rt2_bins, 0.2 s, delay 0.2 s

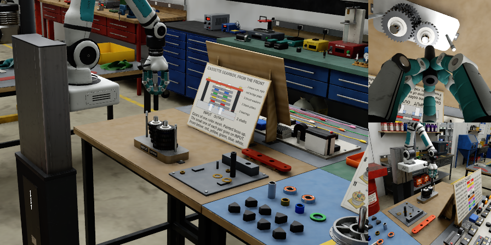R 404 20 243, 0 -1 -100, 59 81 -1, 15, tips 0 -14 146, 15 -5 146, 10 13 146, -10 13 146, -14 -4 146. Base. Camera -803 -1834 817, 56 77 -31, 81 -59 2

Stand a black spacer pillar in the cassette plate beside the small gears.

0 126 139 129 128 128 128 254 128 128 128 128 128 128 128 128 128 128 128 128 128 128 128 128 128 128
